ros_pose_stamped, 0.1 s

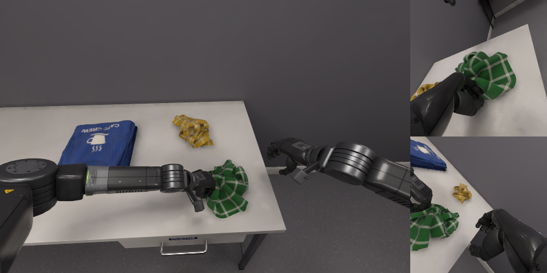R 424 -251 1003, 20 7 -98, 92 34 21, 42, tips 15 18 124, 21 75 125, 4 76 126, -13 76 122, -28 78 110. L 417 -23 835, 0 0 -100, -57 82 -1, 0, tips 16 -43 122, 21 -56 125, 4 -56 124, -13 -53 122, -28 -54 109. Base. Head -3 45. Camera 73 -6 1485, 71 -4 -70, -5 -100 0
right_pose: {position: {x: 0.4240, y: -0.2513, z: 1.0029}, orientation: {x: 0.570, y: 0.815, z: 0.087, w: 0.062}}
right_gripper: {position: 0.0422}
right_thumb: {thumb_x: 0.0150, thumb_y: 0.0183, thumb_z: 0.1241}
right_index: {index_x: 0.0211, index_y: 0.0755, index_z: 0.1251}
right_middle: {middle_x: 0.0039, middle_y: 0.0756, middle_z: 0.1255}
right_ring: {ring_x: -0.0126, ring_y: 0.0760, ring_z: 0.1219}
right_little: {little_x: -0.0277, little_y: 0.0782, little_z: 0.1097}
left_pose: {position: {x: 0.4166, y: -0.0230, z: 0.8355}, orientation: {x: -0.301, y: 0.954, z: -0.003, w: 0.001}}
left_gripper: {position: 0.0000}
left_thumb: {thumb_x: 0.0165, thumb_y: -0.0431, thumb_z: 0.1220}
left_index: {index_x: 0.0210, index_y: -0.0563, index_z: 0.1248}
left_middle: {middle_x: 0.0037, middle_y: -0.0556, middle_z: 0.1241}
left_ring: {ring_x: -0.0128, ring_y: -0.0528, ring_z: 0.1218}
left_little: {little_x: -0.0280, little_y: -0.0541, little_z: 0.1094}
base: {forward: 0.0000, left: 0.0000, turn_left: 0.000}
head: {pan: -0.051, tilt: 0.780}

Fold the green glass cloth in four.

right_pose: {position: {x: 0.4241, y: -0.2513, z: 1.0029}, orientation: {x: 0.570, y: 0.815, z: 0.087, w: 0.062}}
right_gripper: {position: 0.0427}
right_thumb: {thumb_x: 0.0152, thumb_y: 0.0182, thumb_z: 0.1238}
right_index: {index_x: 0.0209, index_y: 0.0760, index_z: 0.1251}
right_middle: {middle_x: 0.0039, middle_y: 0.0756, middle_z: 0.1261}
right_ring: {ring_x: -0.0126, ring_y: 0.0754, ring_z: 0.1218}
right_little: {little_x: -0.0276, little_y: 0.0781, little_z: 0.1097}
left_pose: {position: {x: 0.4164, y: -0.0218, z: 0.8354}, orientation: {x: -0.301, y: 0.954, z: -0.001, w: 0.001}}
left_thumb: {thumb_x: 0.0163, thumb_y: -0.0510, thumb_z: 0.1190}
left_index: {index_x: 0.0207, index_y: -0.0486, index_z: 0.1218}
left_middle: {middle_x: 0.0038, middle_y: -0.0535, middle_z: 0.1234}
left_ring: {ring_x: -0.0128, ring_y: -0.0527, ring_z: 0.1220}
left_little: {little_x: -0.0279, little_y: -0.0537, little_z: 0.1094}
